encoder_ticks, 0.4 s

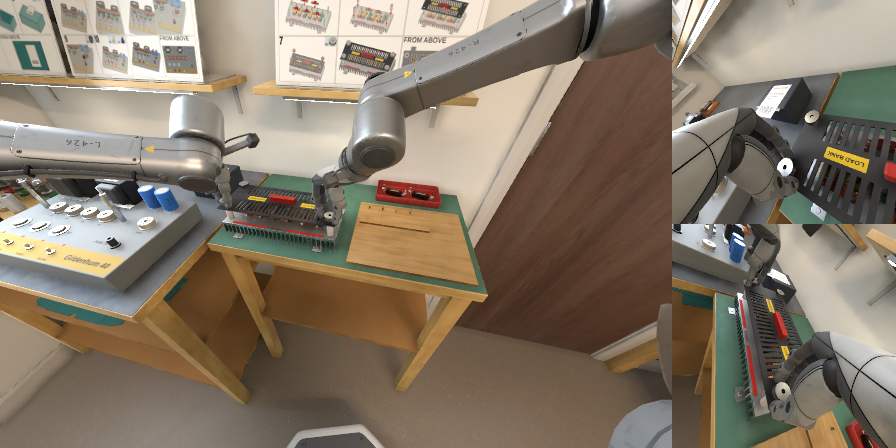R joints 125 53 -113 111 -89 37 -126, 546 -26 98, -1 -1 -100, 84 53 -1, 24, tips 15 31 134, 26 71 136, 7 71 135, -11 43 71. L joints 98 67 -90 124 68 -90 115, 632 235 97, 0 -1 -100, -80 -60 0, 23, tips 15 -31 135, 25 -69 136, 7 -71 136, -11 -43 71. Torso joints 564. Base. Head -5 41. Camera 139 -7 422, 75 -6 -65, -8 -100 0
3471,2654,763,3312,1033,2468,611,24,15,31,134,26,71,136,7,71,135,-11,43,71,3166,2810,1023,3464,2824,1024,3362,23,15,-31,135,25,-69,136,7,-71,136,-11,-43,71,564,0,0,2048,1994,2509

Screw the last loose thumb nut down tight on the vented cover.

3423,2690,791,3300,1100,2434,421,6,16,38,132,25,65,134,7,66,134,-11,43,70,3190,2766,1010,3432,2883,941,3489,5,16,-39,133,25,-63,134,7,-65,134,-11,-44,70,563,0,0,2048,1995,2509
